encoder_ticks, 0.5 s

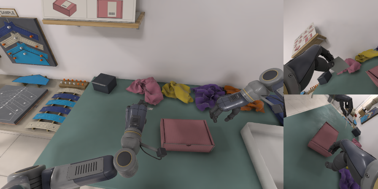R joints 45 84 -88 49 121 -88 -92, 553 -285 921, 0 -1 -100, -8 100 -1, 36, tips 15 21 125, 24 72 125, 6 72 125, -10 40 66, -21 39 59. L joints 48 39 -109 114 125 70 -96, 515 60 976, 84 -1 -55, -55 2 -84, 0, tips 15 -42 123, 23 -54 125, 7 -53 125, -10 -43 56, -22 -42 50. Torso joints 553. Base. Head 8 42. Camera 117 11 1421, 73 10 -67, 14 -99 0
2563,3002,1048,2609,3421,1044,998,36,15,21,125,24,72,125,6,72,125,-10,40,66,-21,39,59,2590,2487,804,3340,3466,2845,950,0,15,-42,123,23,-54,125,7,-53,125,-10,-43,56,-22,-42,50,553,0,0,2048,2139,2525

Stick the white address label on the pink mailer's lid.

2563,3002,1048,2608,3421,1044,997,36,15,21,124,24,72,125,6,72,125,-10,40,65,-21,39,59,2135,2411,1062,3176,3380,3020,917,0,16,-52,120,22,-48,123,6,-48,121,-10,-43,56,-22,-42,50,553,0,0,2048,2139,2525
